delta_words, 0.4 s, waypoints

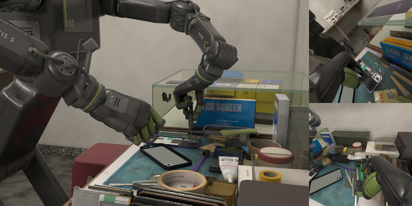R -31 214 699, 20 76 61, 95 0 -30, 16, tips 17 25 107, 17 69 108, 6 44 74, -10 40 66, -21 39 59. L 104 254 1004, 1 100 10, 77 5 -63, 2, tips 17 -34 124, 16 -56 126, 6 -45 62, -10 -44 55, -20 -38 54. Base. Camera 349, 0 21 98, 100 1 0

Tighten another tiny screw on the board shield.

R away 1 open 1t500499500i500501500m500500499l500500500 L right 1 down 3 near 1 ccw 45 close 2t501482494i504519492r500500500l501500500 B500500500
